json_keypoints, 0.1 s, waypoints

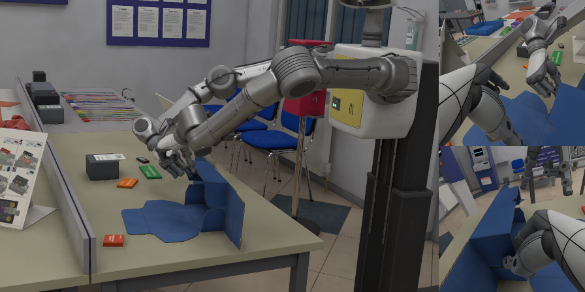R 607 -141 109, -71 11 -69, 15 99 0, 0, tips 17 39 134, 19 53 135, 7 48 68, -11 47 60. L 674 -12 184, -30 -34 -89, -76 65 0, 73, tips 9 10 133, 16 -112 134, 7 -47 80, -11 -43 71. Base. Camera 984 1581 667, -26 -93 -25, -97 25 5
{"right": {"points": [691.9, -153.7, 192.6, 605.0, -150.5, 109.2, 608.0, -130.8, 109.3], "thumb": [16.8, 39.5, 133.5], "index": [19.2, 52.9, 135.0], "middle": [6.7, 48.2, 68.0], "ring": [-10.7, 47.0, 60.2]}, "left": {"points": [709.8, 28.9, 290.8, 639.0, 18.3, 183.8, 709.8, -42.7, 183.8], "thumb": [8.7, 10.2, 133.0], "index": [16.1, -111.8, 134.4], "middle": [6.6, -47.1, 80.2], "ring": [-11.0, -43.2, 70.9]}, "base": [0.0, 0.0, 0.000]}

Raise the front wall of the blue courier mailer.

{"right": {"points": [691.2, -155.0, 191.2, 605.2, -151.7, 107.0, 608.2, -131.9, 107.1], "thumb": [22.8, 54.5, 128.5], "index": [21.4, 35.2, 127.1], "middle": [6.7, 47.7, 68.3], "ring": [-10.7, 46.4, 60.4]}, "left": {"points": [692.5, 28.7, 308.3, 623.9, 8.9, 201.2, 703.1, -40.3, 200.2], "thumb": [8.4, 9.8, 133.1], "index": [16.1, -112.0, 134.4], "middle": [6.6, -46.9, 81.6], "ring": [-11.0, -43.2, 71.7]}, "base": [-0.1, 0.6, 0.000]}
